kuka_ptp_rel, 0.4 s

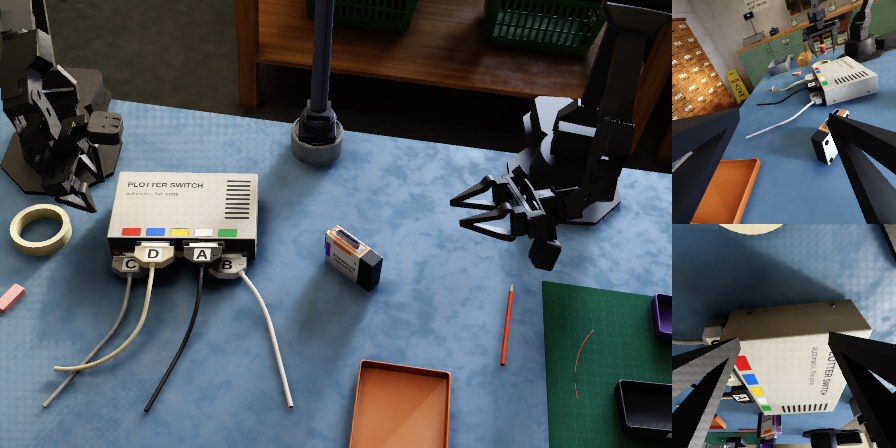R joints 12 -28 145 24 61 -90, 232 -357 845, -1 37 -93, -100 -2 0, 66. L joints 12 -7 138 96 69 27, 334 220 954, 14 -98 -17, -92 -7 -38, 66. Camera 1129 -4 1835, -65 3 -76, -2 100 6

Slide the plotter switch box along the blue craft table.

R: PTP_REL {A1 -0.16, A2 0.00, A3 0.59, A4 0.00, A5 -0.68, A6 -0.31}
